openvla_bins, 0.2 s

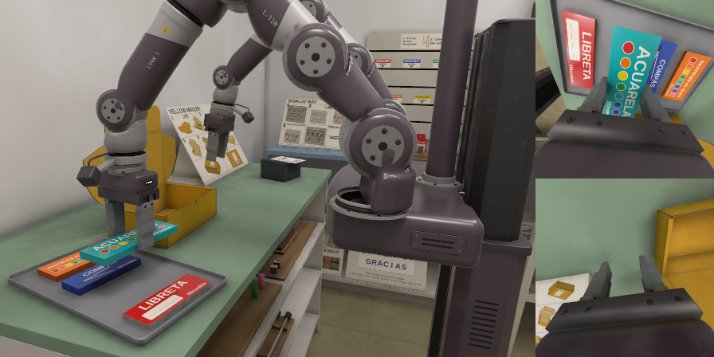R -152 -69 1126, -18 94 29, -31 22 -92, 50. L -240 104 676, -2 97 24, -89 -13 44, 57. Base. Camera 1161, 2 -97 -24

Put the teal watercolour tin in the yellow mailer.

128 128 128 128 128 128 136 120 105 157 129 119 127 124 128 128 128
